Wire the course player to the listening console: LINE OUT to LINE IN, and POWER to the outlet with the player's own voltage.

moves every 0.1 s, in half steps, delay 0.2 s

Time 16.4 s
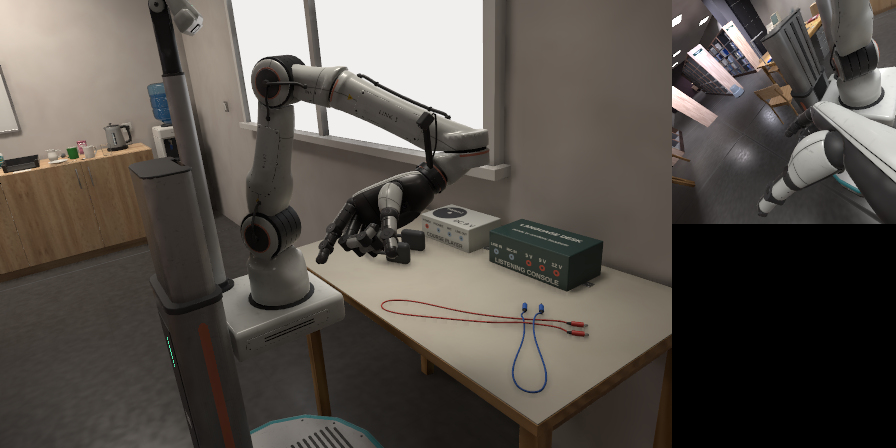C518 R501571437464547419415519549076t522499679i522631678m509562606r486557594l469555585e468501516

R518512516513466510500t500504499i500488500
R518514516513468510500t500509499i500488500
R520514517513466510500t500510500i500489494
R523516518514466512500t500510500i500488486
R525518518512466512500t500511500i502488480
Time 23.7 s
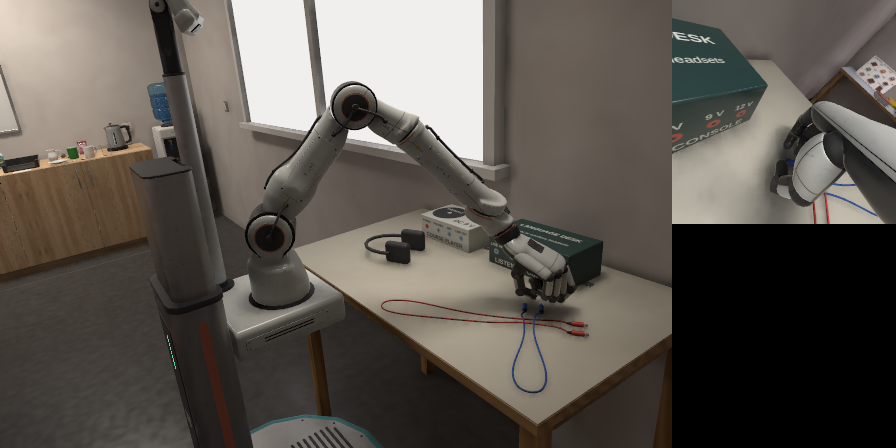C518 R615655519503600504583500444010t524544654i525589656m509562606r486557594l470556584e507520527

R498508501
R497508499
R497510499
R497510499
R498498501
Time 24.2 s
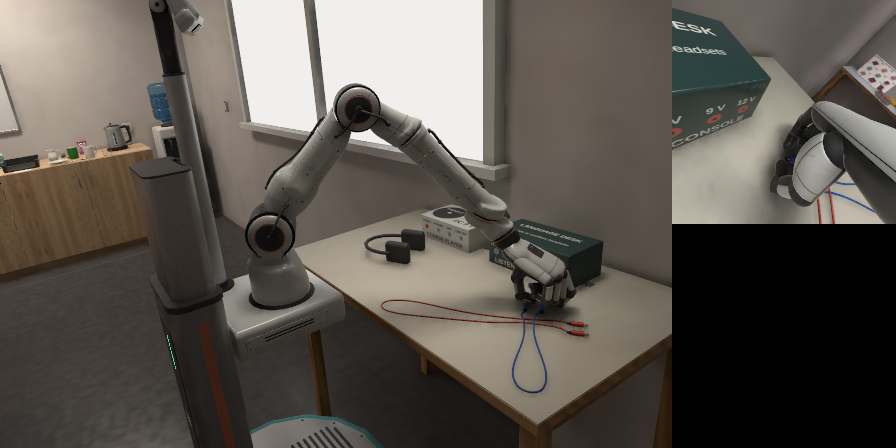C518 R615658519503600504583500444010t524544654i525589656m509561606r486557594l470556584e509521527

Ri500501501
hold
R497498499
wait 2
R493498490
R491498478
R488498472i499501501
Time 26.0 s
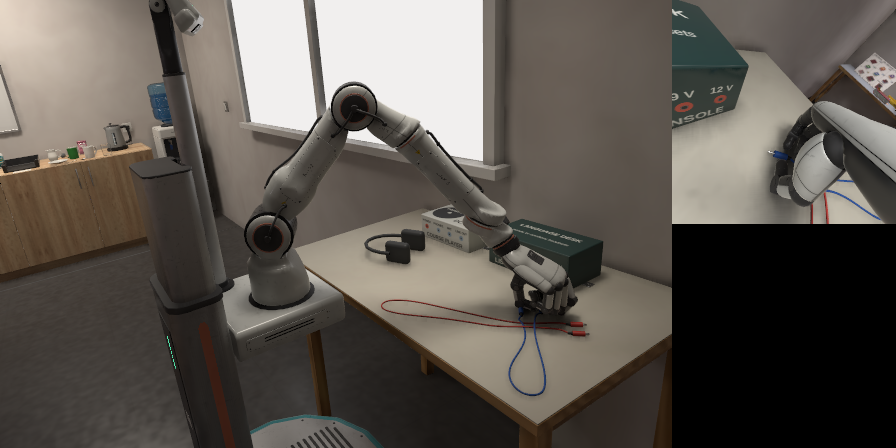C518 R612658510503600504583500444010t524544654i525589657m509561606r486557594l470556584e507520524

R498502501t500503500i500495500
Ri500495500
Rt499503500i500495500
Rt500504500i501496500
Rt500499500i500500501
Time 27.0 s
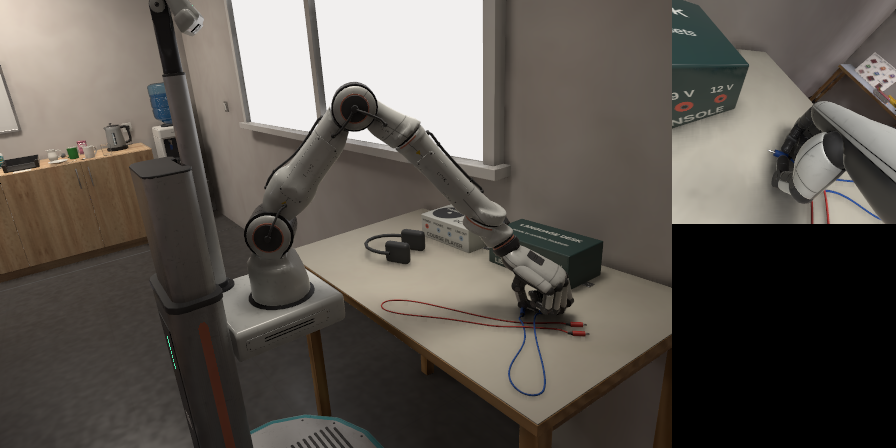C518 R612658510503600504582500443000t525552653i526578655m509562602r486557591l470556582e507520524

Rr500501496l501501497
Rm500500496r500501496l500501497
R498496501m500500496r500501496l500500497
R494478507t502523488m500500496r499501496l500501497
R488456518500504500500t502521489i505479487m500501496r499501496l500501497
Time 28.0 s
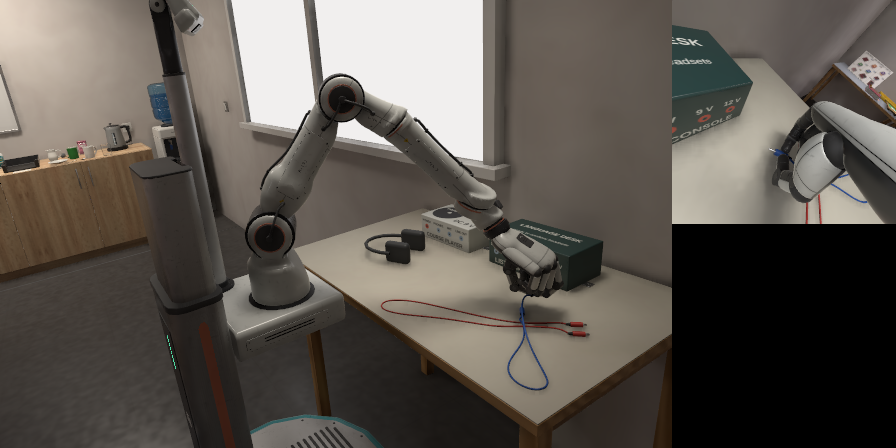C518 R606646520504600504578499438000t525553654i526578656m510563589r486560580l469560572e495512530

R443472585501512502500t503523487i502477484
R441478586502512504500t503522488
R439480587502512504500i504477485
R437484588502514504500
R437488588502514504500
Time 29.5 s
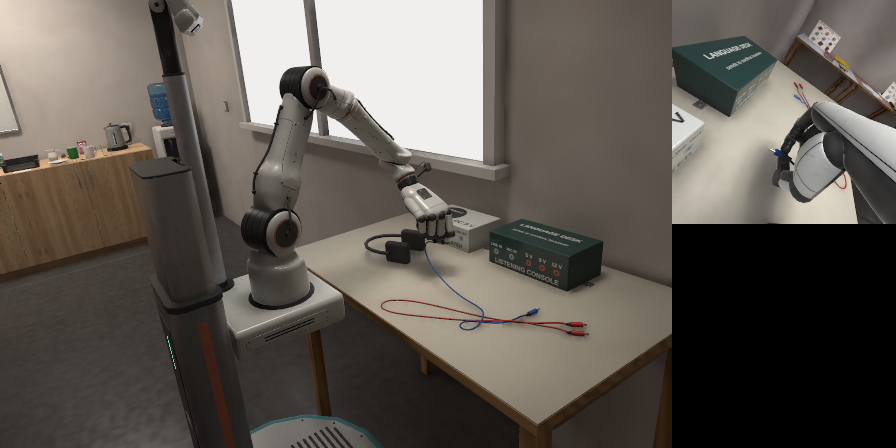C518 R559638592506600502546499411000t525553654i526578656m510564588r486561579l469560572e480511558

R501520523
hold
R499498498502500499500
Rt503518491i504480487r499501499
Rt502514494i503484490m500501498r499502498l500501498
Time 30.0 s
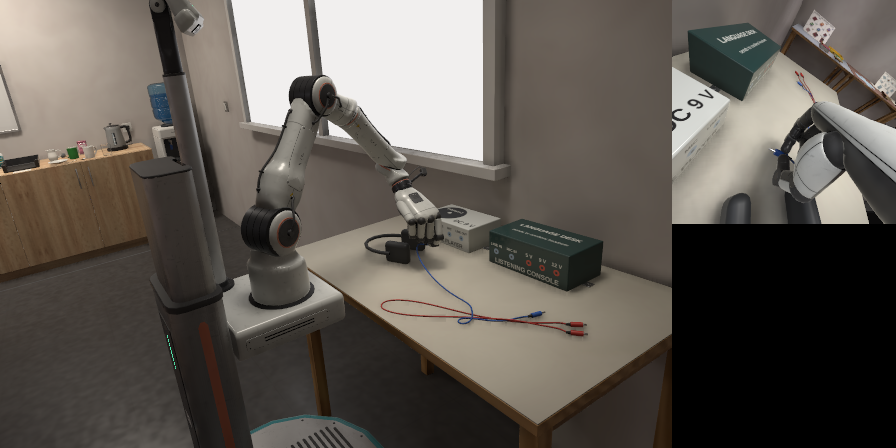C518 R558643599505600501544499410000t525553654i526578656m510564588r486561579l469560572e482515563

R502498499t501510496i502488493
R514500503t501509496i501489493m500500499r500501499l500500499
R532504508502500499500m500499501r500500501l501499501
R551508517504502498500t501511496i502488493
R560510524503502497500t501509496i502489493m500499502
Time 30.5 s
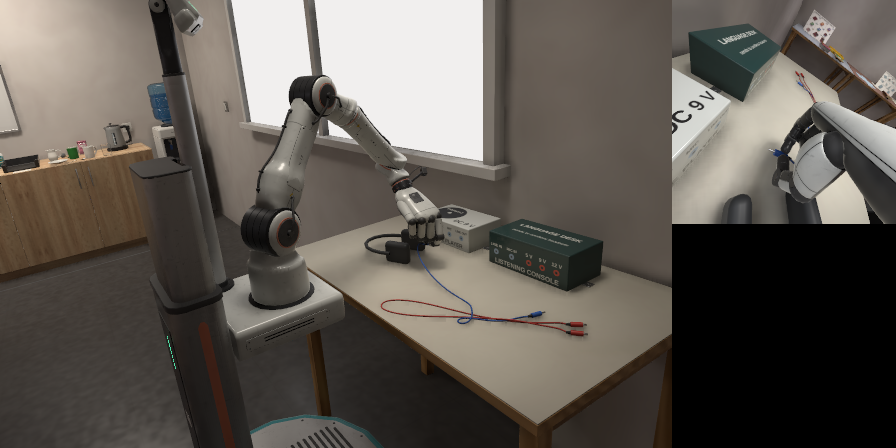C518 R560643600505600502544499410000t525553654i526578656m510565587r485562578l468560570e484517565

R564512527502502495500t501511495i502488492l501500501
R560514529t502513494i503486491
R546516526503500497500t502516492i504484489r500499500
R532514523t502518491i504481488
R520506516503500497500t503520490i505479486
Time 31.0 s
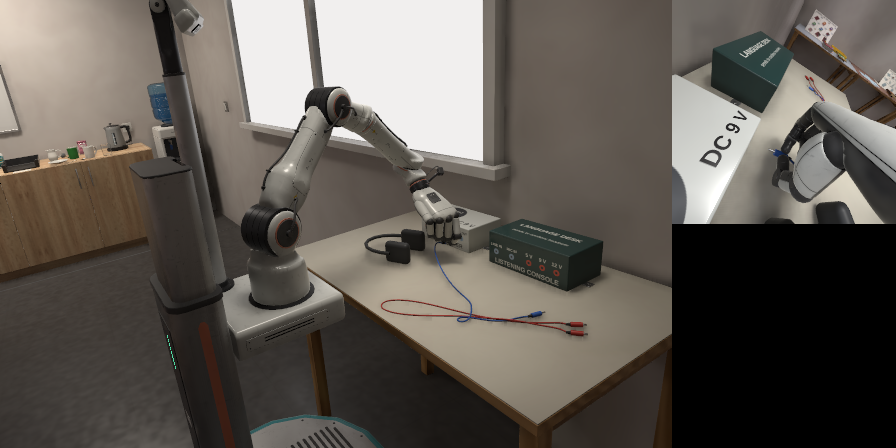C518 R577647608507600503542500409000t525553654i526577656m510564589r486562579l469560572e494526571

R512500508t503523488i505477484
R509496505502502499500t503521489i505479485
R509498507500504500500t502516492i504482488m500501499r500501498l500500499
R506498504500504500500t501512495i503486491m500501497l500501498
Rt501510496i503488493m500501498l500501499
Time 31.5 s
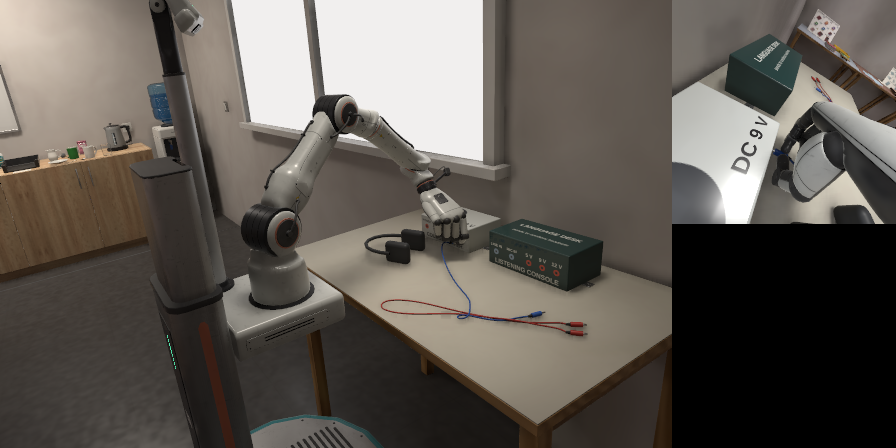C518 R581648611507600504541500409000t525553654i526577656m510564589r486561579l468560572e496530573

Rt501512495i503486491m499500500r499500500l501500501
Rt502515493i503483489m500499502
R500498500t502517491i503481487r500500501l501499501
Rt503521489i505478485
R505498502498504501500t503522489i505477484
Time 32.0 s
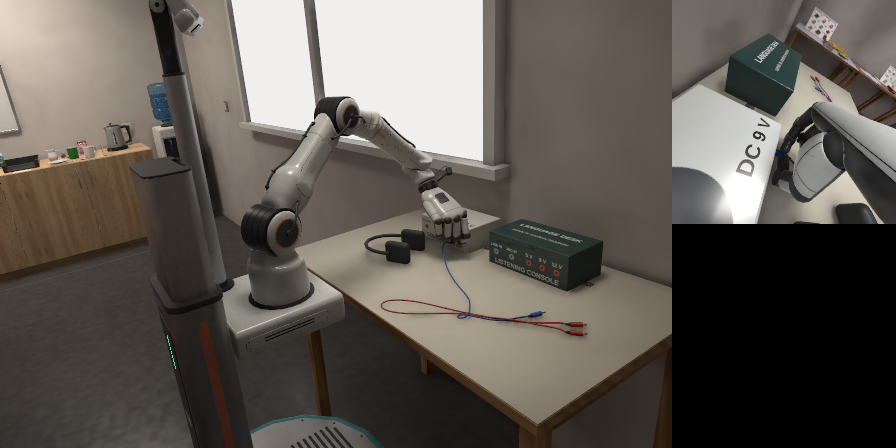C518 R582648611508600504540500408000t525553654i526578656m509564588r485562578l468560571e497530574

R512498508499508503500
R517498510499508503500
R518498512499508503500
R522496515501508502500
R522498517500506500500t506522488i505477485l501500501
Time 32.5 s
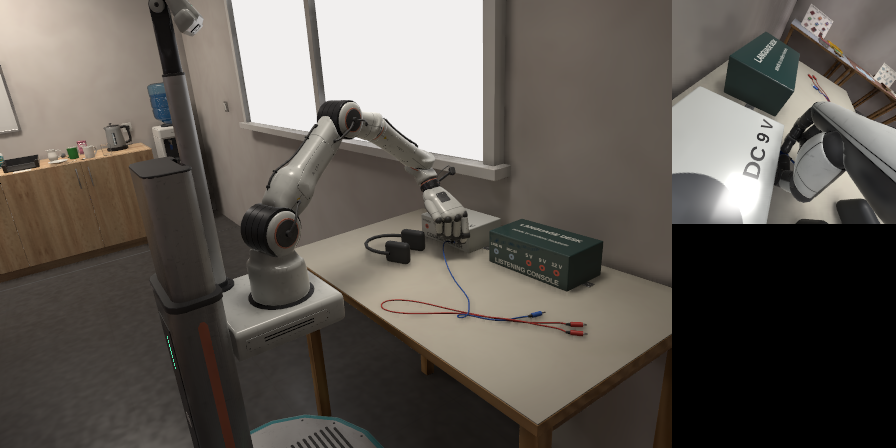C518 R583648612506600502534500406000t522554654i526578656m510564588r486562579l468560571e499535576

R519498514500502500500
hold
hold
hold
R507498506500496500500
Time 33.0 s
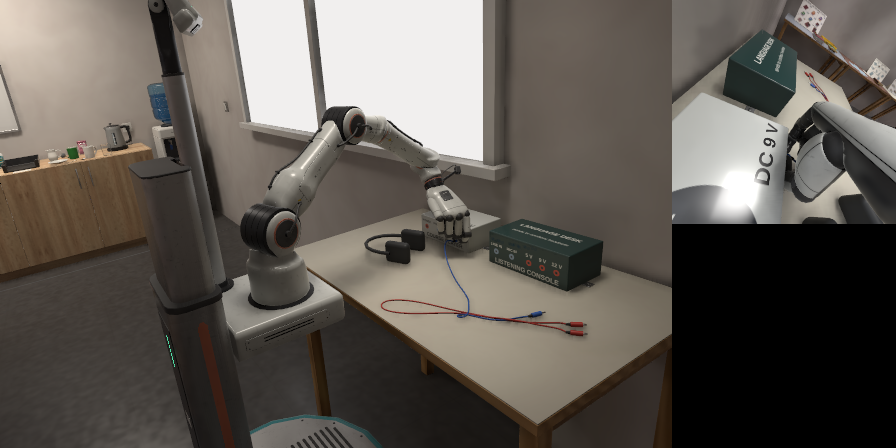C518 R585648613506600502531500405000t520555653i526578657m510564588r486562579l469560572e501537577

R503500501502494499500
R497500499502492499500
R494500496500492500500
R494500496
hold
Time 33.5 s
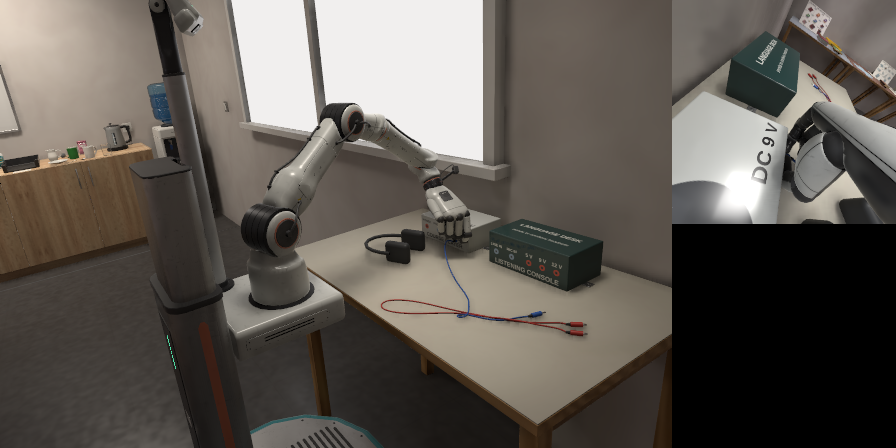C518 R584648613506600503536501407000t522554654i526578657m510564588r486562579l469560572e499534576

hold
Rt503511494i503488493
Rt499500500i500499500
R495500498t500499500i500501500
Rt499498500i499502500
Rt500498500
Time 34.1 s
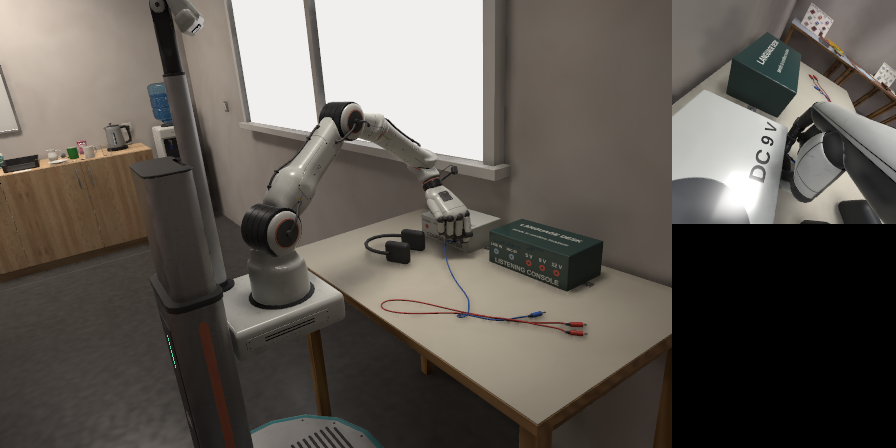C518 R584648613506600503536501407000t522553654i527579657m510564588r486562579l469560572e499534575

Rt500497500i499502500
Rt501491500i498509499m500498506r500497504l501498504
R500496496t501493500i498511499m500497510r500498504l500498504
R502480484t502496501i499508500m499499512r500497509l501497508
R506462467500502500500i500501501m499500509r500499506l500499505
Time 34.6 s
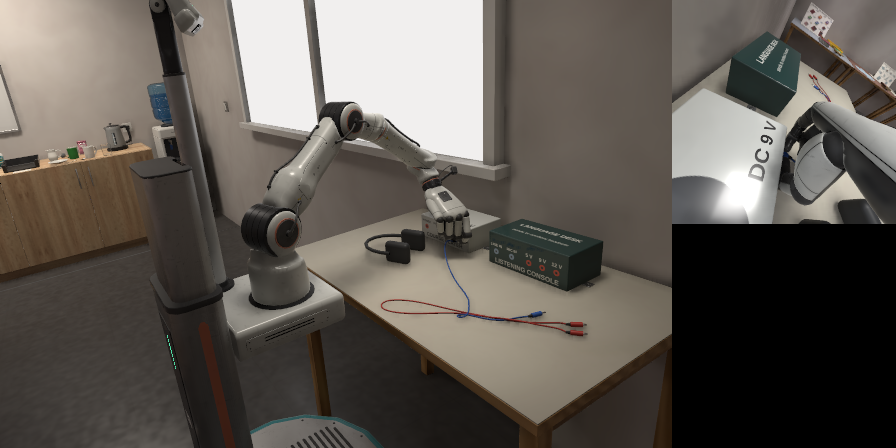C518 R584648613506600503536501407009t523545654i525589656m510562594r486559583l469558575e499534575

R513458438i500498500m499501506l501500504
R516464410498504501500i500498500r500500503l501500502
R518476394498506501500m500500502l501500502
R517484393r500500503l500500502
R517490393500504500500r500500503l500500502
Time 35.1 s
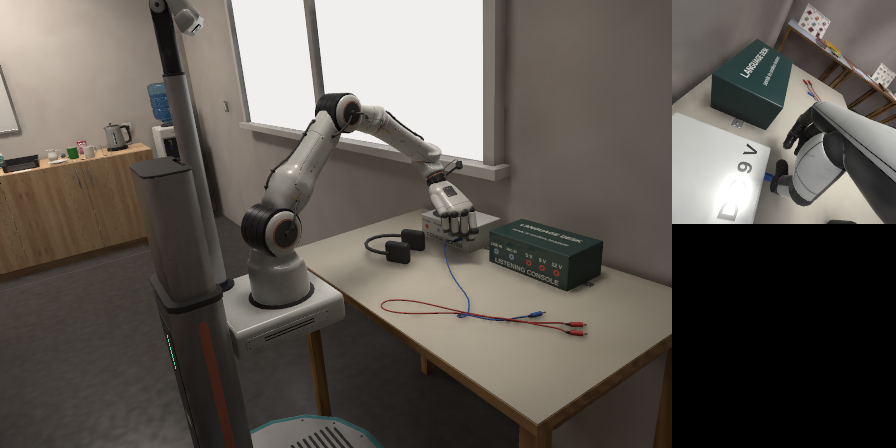C518 R587640595506600502533500406010t524544655i525590657m509561604r486558590l470556582e497525565

R516492391498506501500r500499502
R516494391497506499500r500499502l501499501
R516496391497504499500l501499501
R515498392497504499500m500501501
R515500393498504501500
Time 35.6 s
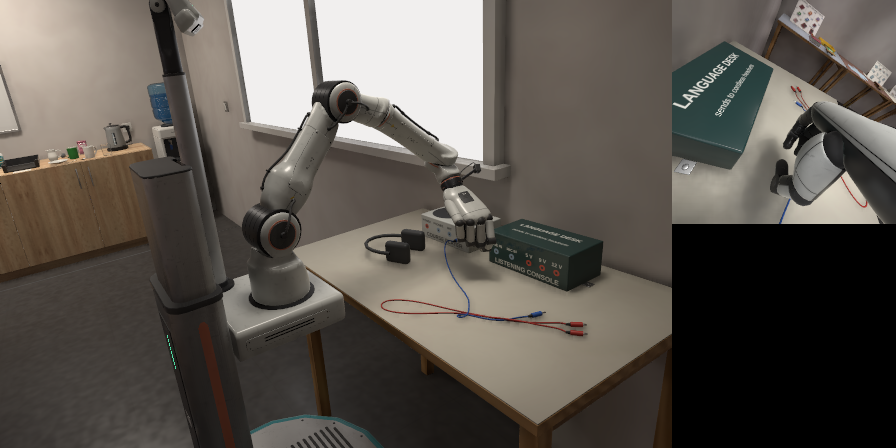C518 R591638569506600503530501405010t524544655i525590657m509561605r486557594l470556584e497518552

R517502393498504501500
R517504393497506499500
R517506393
R515506393497504499500
R517508393497506499500
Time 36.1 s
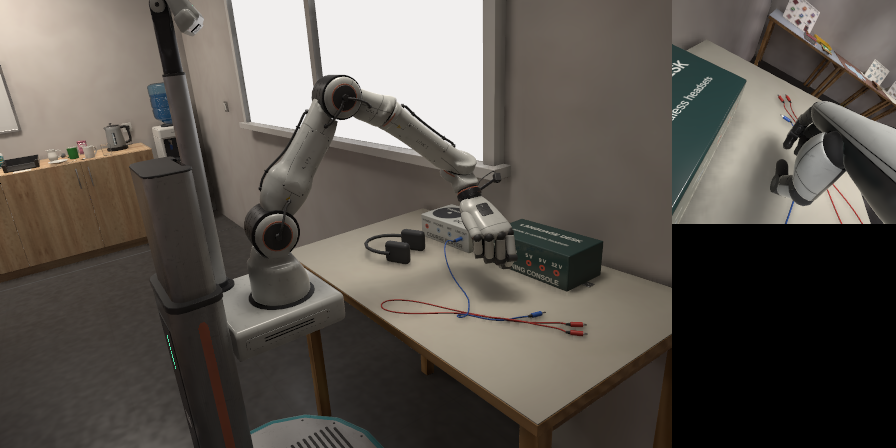C518 R595639540505600502526501404010t524544655i525590657m509562605r486557594l470555585e498515541

R516514395
R515524398497504499500
R515532402497506499500
R511540428
R506540458
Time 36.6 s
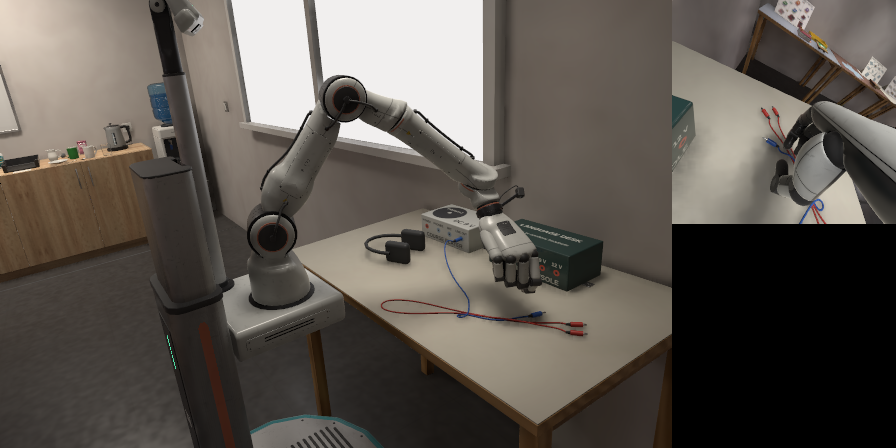C518 R599644512504600502523501403010t524544655i525590657m509562605r486557594l470555585e503517531

R502524484
R500508496
hold
hold
hold
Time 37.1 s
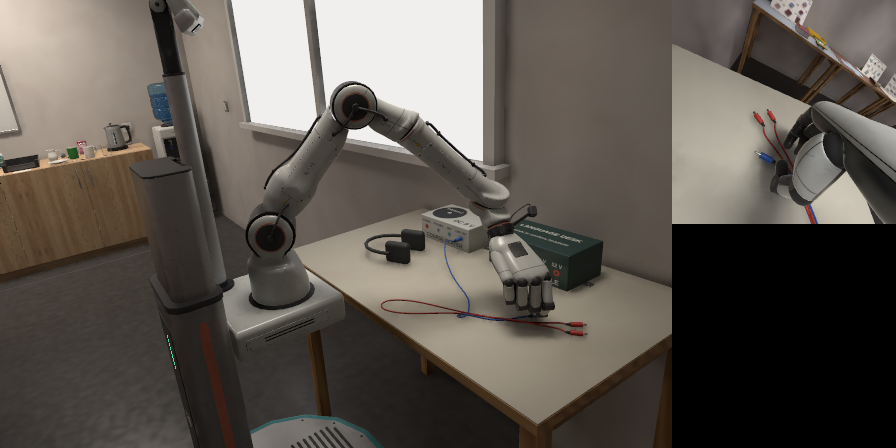C518 R601651503505600501522500402010t524544655i525590657m509562605r486557594l470555585e507520529

R498498501
hold
R496498502
hold
hold
hold
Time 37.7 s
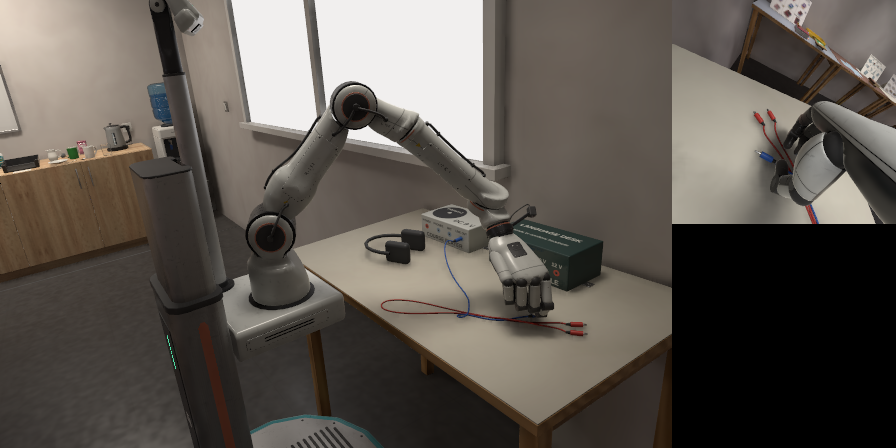C518 R601651504505600501522500402010t524544655i525590657m509562605r486557594l470555585e506520529

R505500502500502500500
R511504506
R512510508
R512516508500502500500
R511522506
R506524504500502500500
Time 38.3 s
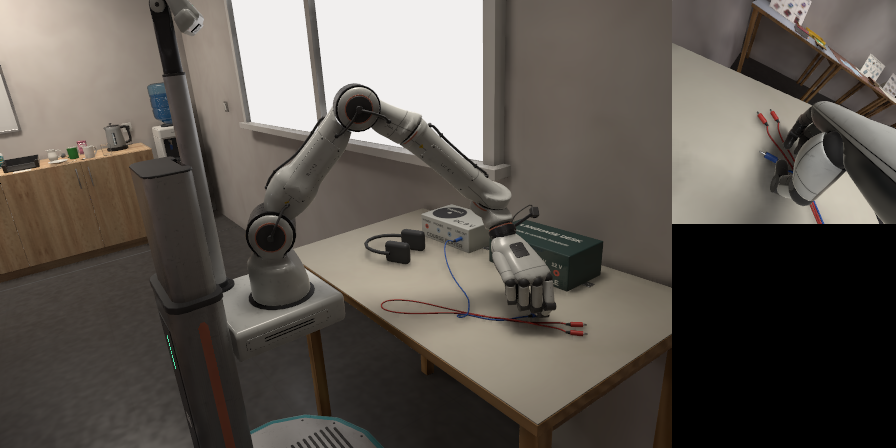C518 R603653505505600501521500402010t524544655i525590657m509562605r486557594l470555585e510523530

R501522502
R500514500
R498508501
hold
hold
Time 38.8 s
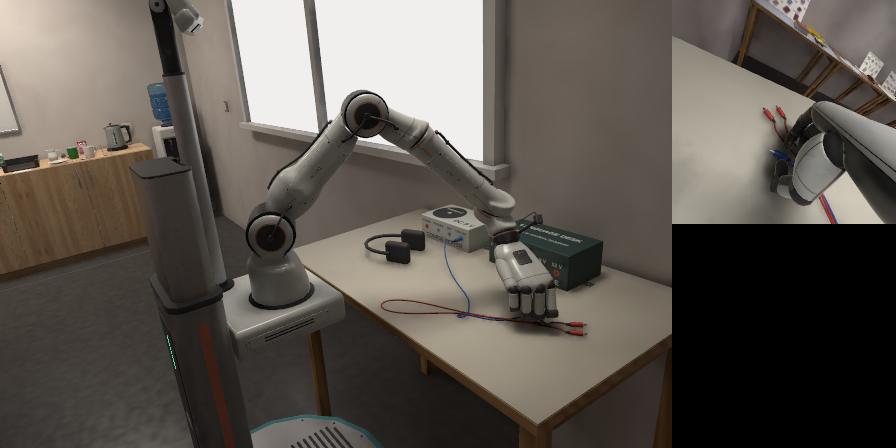C518 R605658505505600500519499402010t524544655i525590656m509562605r486557594l470555585e513525531

hold
R498504501t500504500i500496501
hold
R498504501t500504500i500496501
Rt500503500i500501500
hold
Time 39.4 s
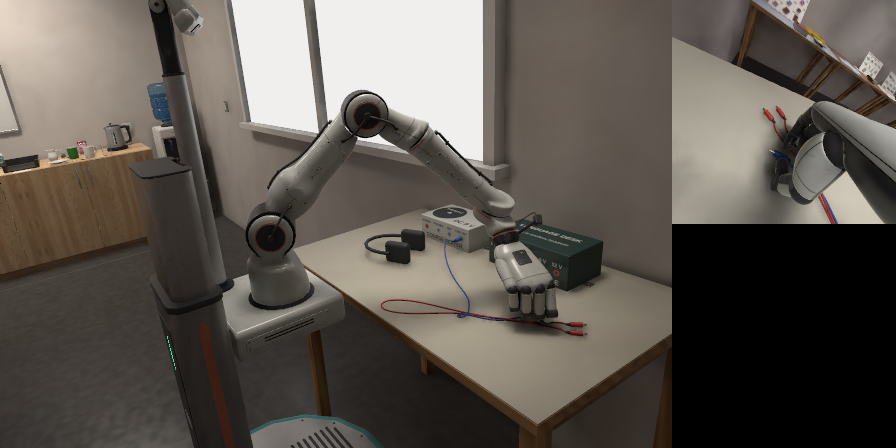C518 R605657505505600500519499402006t524548655i525588657m509562605r486557594l470555585e512525531

Rt500503500
hold
Rt500503500
Rt500503500
hold
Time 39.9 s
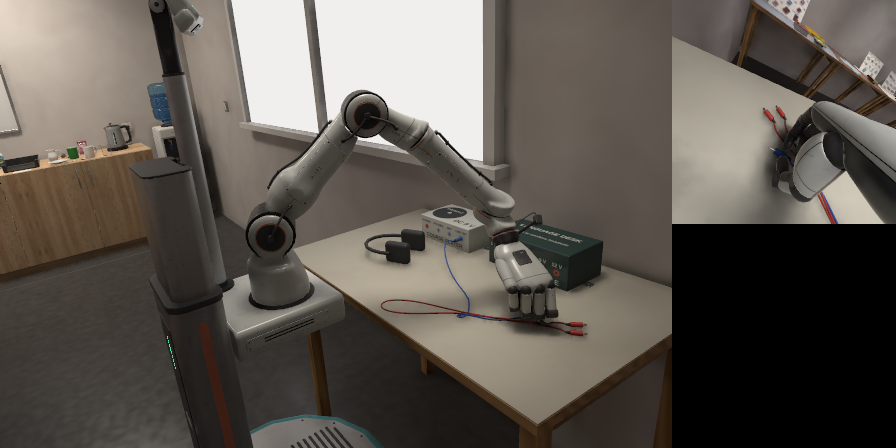C518 R605657505505600500519499402003t524552655i525590656m509562606r486557594l470555585e512525531

Rt500502500
Rt500502500
Rt500502500
Rt500503500
hold
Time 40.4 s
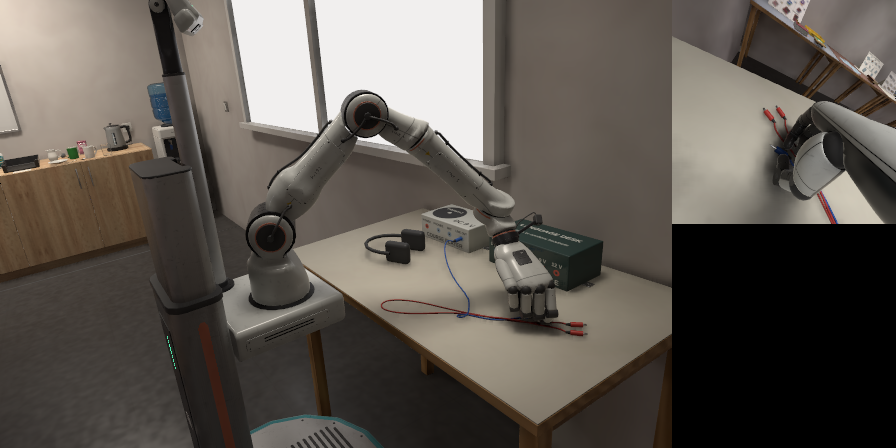C518 R605657505505600500519499402000t524555655i525590656m509562606r486557594l470555585e512525531

Rt500503500
Rt500503500
hold
Rt500503499
Rt500504499
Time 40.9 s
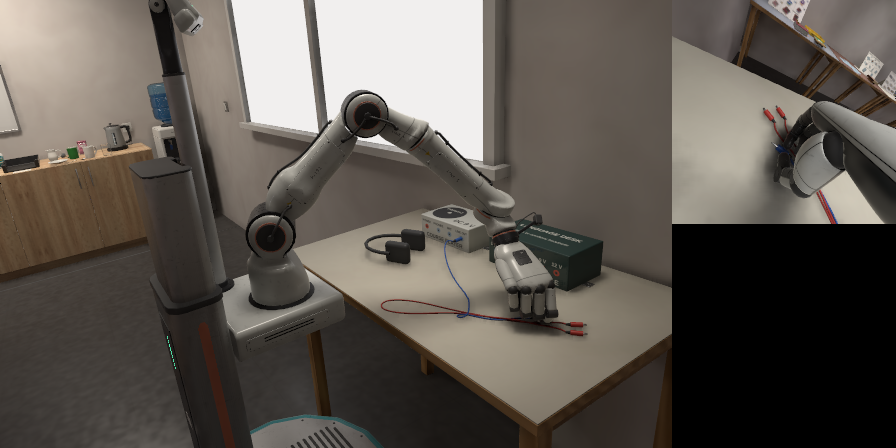C518 R605657505505600500519499402000t524559655i525589656m509562606r486557594l470555585e512525531

hold
Rt500502498i500497499m500500499r500500499l500500499
Ri501496499m500500497r500500497l500500498
Rm500500497
Rm500500497r500501497l500501498
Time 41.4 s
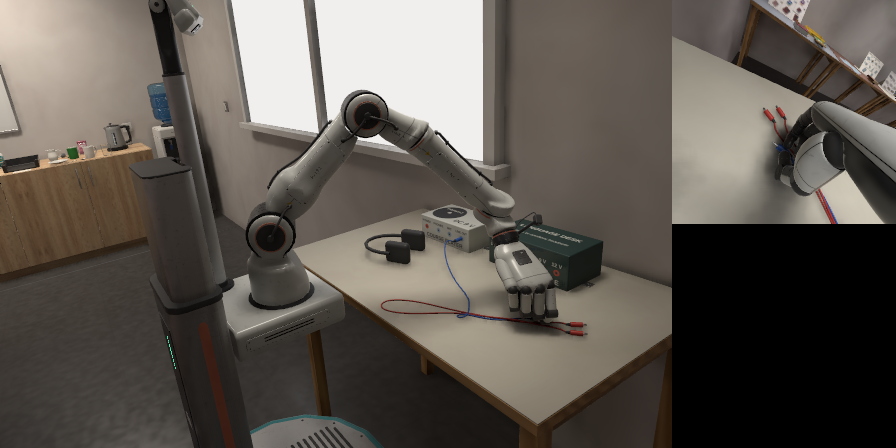C518 R605658505505600500519499402000t524561654i525589656m509562605r486557594l470555584e513525531

R499502503
R496486506
R492464512503498501500l501500499
R484442529502494499500t501503499i500497499m500500499
R476428550500492500500i500496499r500500499
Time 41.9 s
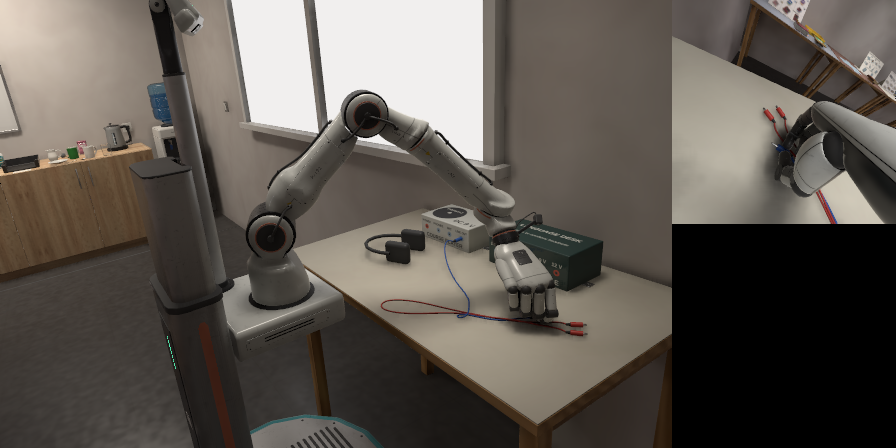C518 R604656506505600500519500402000t524561654i525588656m509562601r486558590l469556582e511523531

R466432567500490500500t501504498m500500499l500500499
R461444577501490502500t501505497i501495498m500500499r500500498
R455456582501490502500t501506497m500500499l500500499
R452466586501490502500i501494498m500500499
R450476587501490502500t502507497m500500499
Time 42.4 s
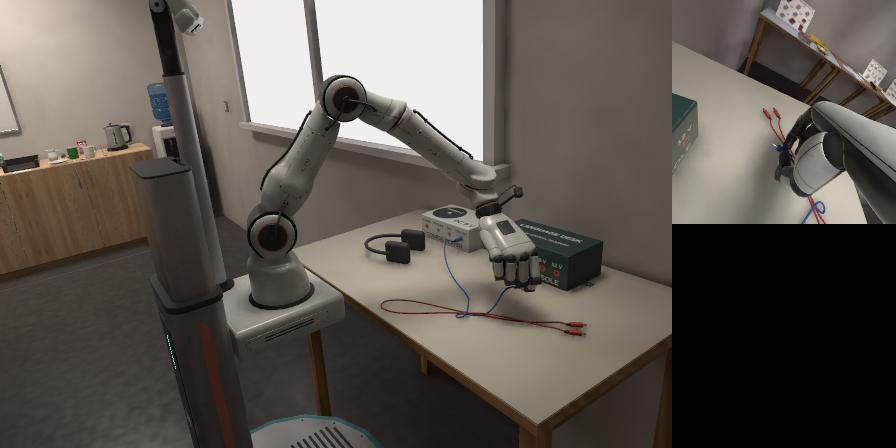C518 R597640522505600501527500404000t524561654i525587656m509562600r486558589l470556580e497513536

R449484589501488502500t502507496i501494497m500500499r499501499l501500499
R449492589501488502500t502508496i501493497m500500499
R447500590503490501500
R451512588503490503500t502510495i501492497m500500499r500500499l500501499
R456522586502488504500
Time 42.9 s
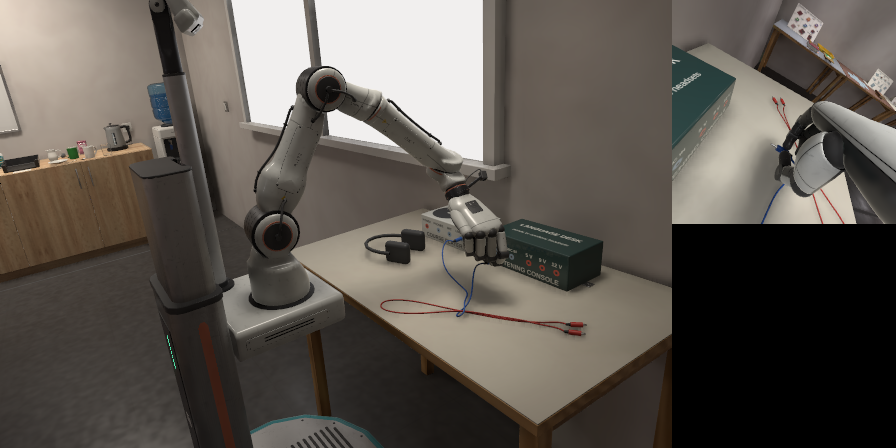C518 R584635546506600501537499407000t524561654i525587656m509562598r486558587l470556579e487509542

R472534573501490502500t502511494i502490496m500500498r500500499
R495538550503494501500
R507528525t503512493i502489495r500501499l501500499
R504510509503498501500
Rt503513493i502488494m500500499r500501498
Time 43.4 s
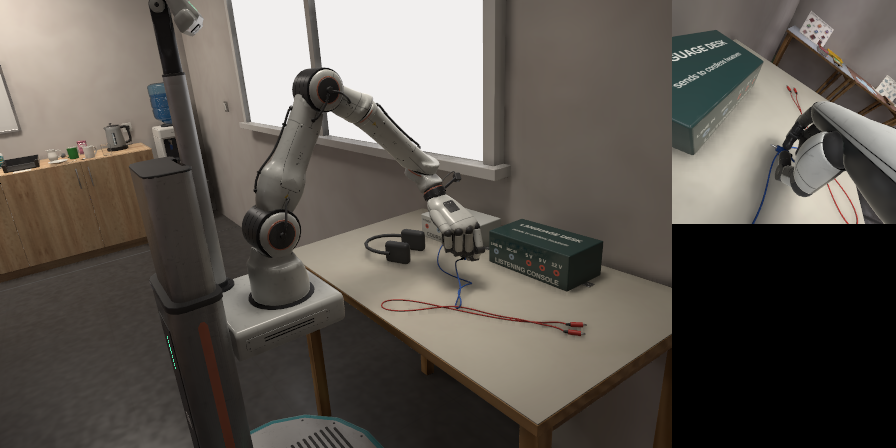C518 R578642565505600501544499410000t524561654i526587656m509562596r486558586l469557578e489512550

hold
Rt503514492i502487494l500500499
Rt503515491i502486493m500501499
hold
R500498496t503516491i502485493m500500499r500500499l501500499
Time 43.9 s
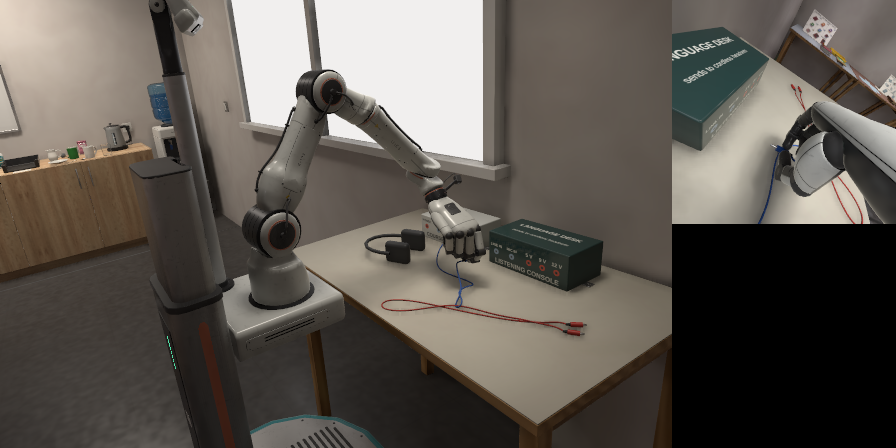C518 R578643566504600502544500410000t524562654i526587656m509562595r486559584l469557577e489512550

hold
Rt504517490i503484492m500500499r500501499
hold
Rt504518489i503483491m500500499r499501499l500501499
R501500502
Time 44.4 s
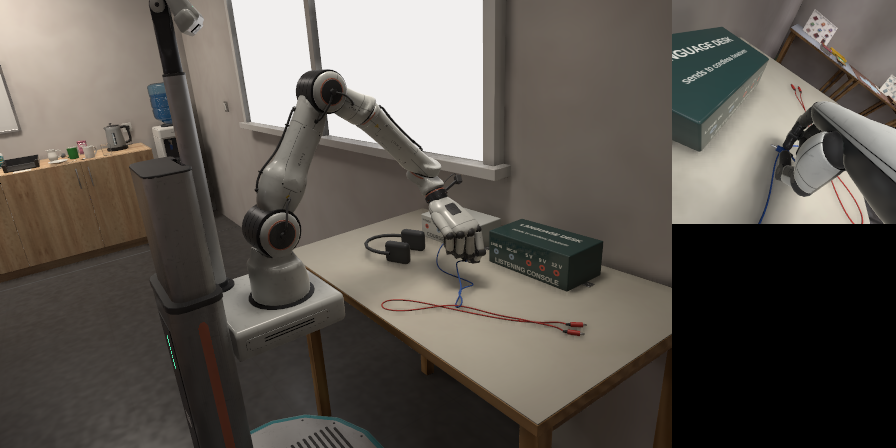C518 R578643565504600502544500410000t524562654i525587656m509563594r486560583l470557576e489512549

R512504512501500497500t504519489i503482491m500500499r500500499
R525510524503498497500
R538516534504498494500t504520488i504481490m500501498r500500499l501500499
R548516540505498491500
R551514543505498491500t504520487i504480489r500501498
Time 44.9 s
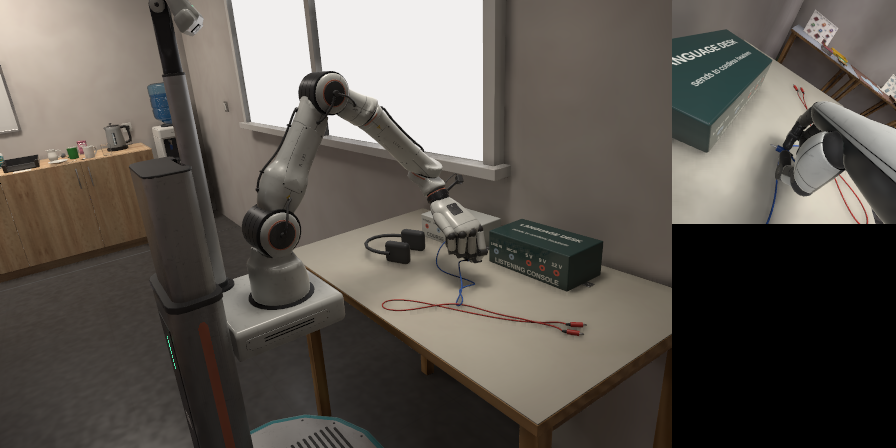C518 R582645569506600503545500411000t524562654i525587656m509563593r486560582l469558575e492515552

R550512540505498491500
R541508530505498491500t504521486i503478488m500500499l500501499
R531502522
R523498512t505522485
R517498508t505523485i505477488m500500499r499500499
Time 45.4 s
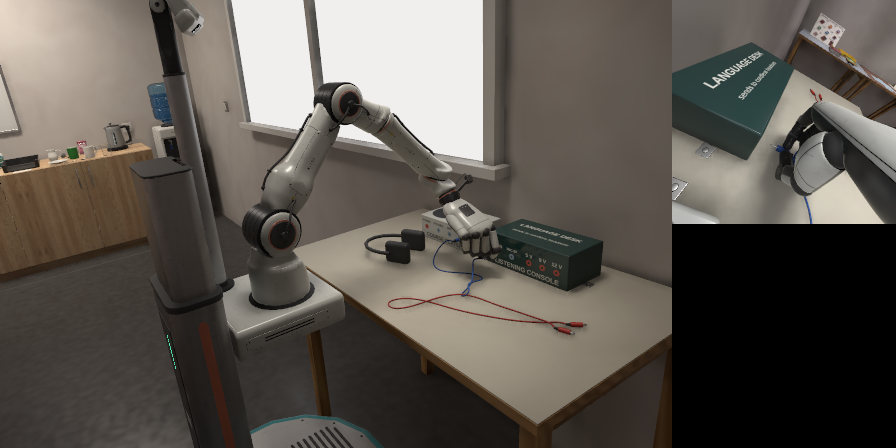C518 R595648579512599507546500411000t524562654i525587656m509564591r486561581l469559573e499522558

R512496508500504500500
R508498508
hold
R502498506500500500500i498476486r500501499l500500499
hold
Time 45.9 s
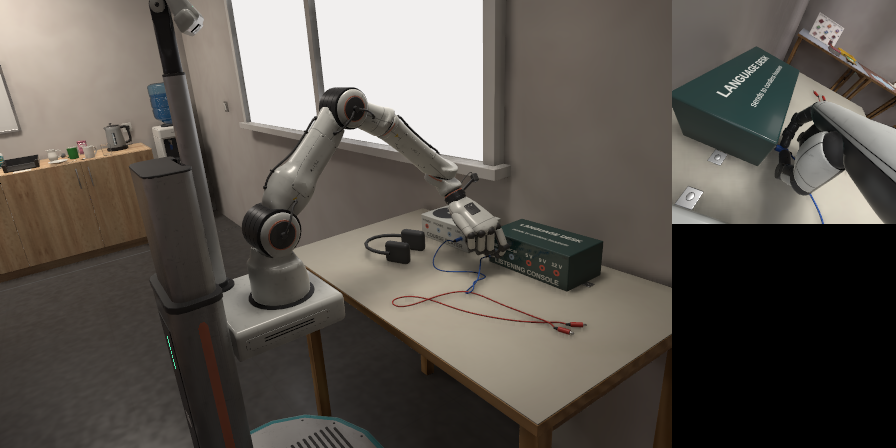C518 R599649581512599506544500410000t525563654i532587656m509564590r485560580l469559573e501524559

hold
R499496503502496499500
R496496500501494497500
Rt505522484
hold
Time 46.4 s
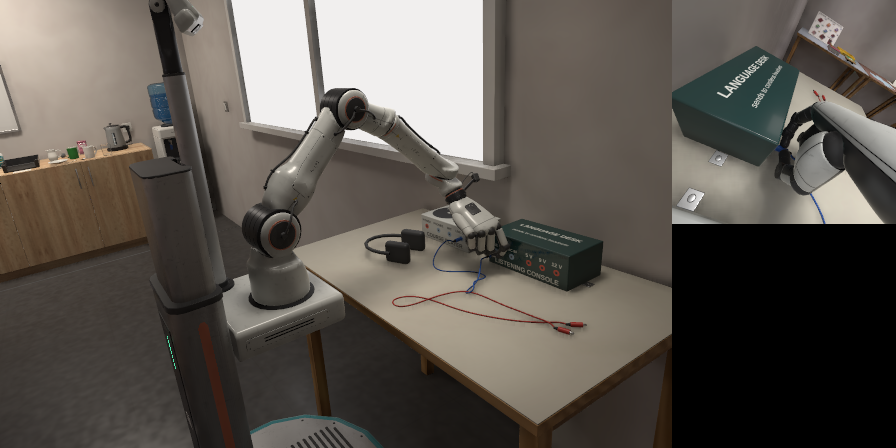C518 R599649581513599507545501410000t526563654i532587656m509564589r486561579l468559572e501524559

R496496502500498500500
hold
hold
R496500500
R495502498
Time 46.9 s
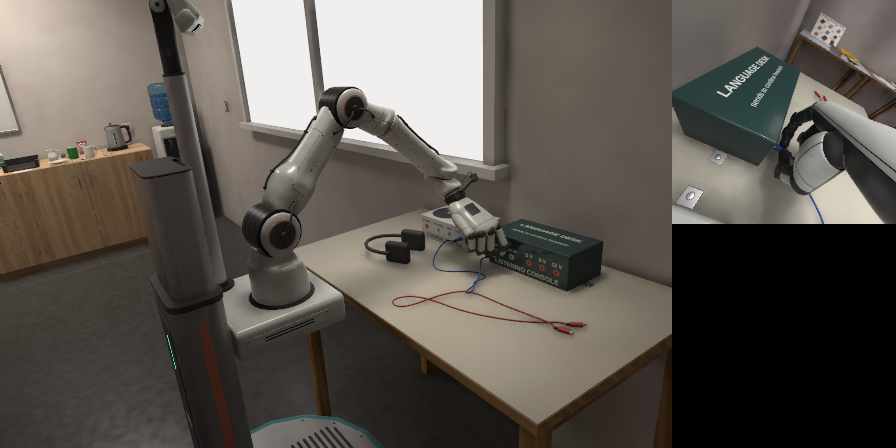C518 R599649581513599507545501411000t526563654i532587656m509564589r486561579l468559572e501524558

R497500499
R503500503
R507500506500500500500
R508498509500502500500t505523484
hold
